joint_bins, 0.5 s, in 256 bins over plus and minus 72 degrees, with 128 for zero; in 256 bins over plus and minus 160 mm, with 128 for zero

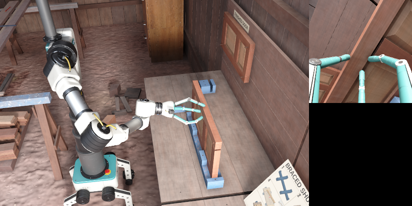R joints 53 62 -95 113 -35 -59 -67, 665 -251 1028, 98 -1 -21, -21 1 -98, 48, tips 0 -38 200, 25 15 198, -19 16 198. Torso joints 442. Base. Camera 379 -1345 1972, 4 79 -62, 99 -9 -5

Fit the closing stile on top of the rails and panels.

128 128 128 128 130 128 127 48 128 130 127 125 127 127 129 126 128 128 128 128 128
